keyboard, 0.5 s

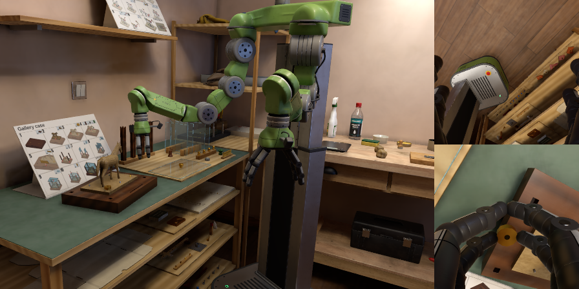R -302 410 1491, 10 99 -10, 18 -11 -98, 0, tips 19 -6 146, 18 7 146, -18 18 147, -18 -18 147. L 168 310 928, 0 100 0, -98 0 -18, 126, tips 18 74 147, 18 -74 147, -18 -74 147, -18 74 147. Base. Camera 1356, 1 23 97, 100 -4 0

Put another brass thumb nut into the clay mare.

R> a23 f22 s76 e3
